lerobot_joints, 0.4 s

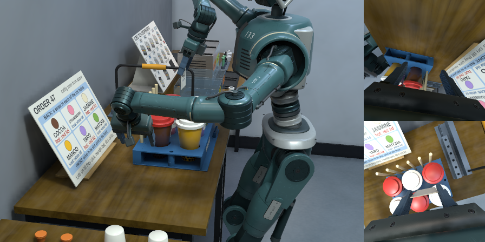R joints 128 17 -102 124 -77 80 -62, 337 -34 279, 33 -9 -94, -27 -96 0, 60. L joints 70 62 -72 82 -65 85 -83, 471 301 147, -11 -56 -82, 98 -18 -1, 83. Torso joints 452. Base. Camera 325 1662 769, 1 -93 -38, -100 -1 1
{"right_j1.pos": 127.9, "right_j2.pos": 17.3, "right_j3.pos": -101.9, "right_j4.pos": 124.2, "right_j5.pos": -77.4, "right_j6.pos": 80.2, "right_j7.pos": -62.0, "right_grip.pos": 54, "left_j1.pos": 69.5, "left_j2.pos": 62.4, "left_j3.pos": -71.6, "left_j4.pos": 82.4, "left_j5.pos": -64.6, "left_j6.pos": 84.6, "left_j7.pos": -83.4, "left_grip.pos": 75, "t1.pos": 451.7, "forward.pos": 0.0, "left.pos": 0.0, "turn_left.pos": 0.0}

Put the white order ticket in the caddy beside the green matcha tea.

{"right_j1.pos": 124.9, "right_j2.pos": 15.8, "right_j3.pos": -104.7, "right_j4.pos": 126.3, "right_j5.pos": -82.5, "right_j6.pos": 77.4, "right_j7.pos": -58.9, "right_grip.pos": 52, "left_j1.pos": 69.5, "left_j2.pos": 62.4, "left_j3.pos": -71.6, "left_j4.pos": 82.4, "left_j5.pos": -64.6, "left_j6.pos": 84.6, "left_j7.pos": -83.4, "left_grip.pos": 75, "t1.pos": 451.7, "forward.pos": -0.1, "left.pos": 0.0, "turn_left.pos": 0.0}
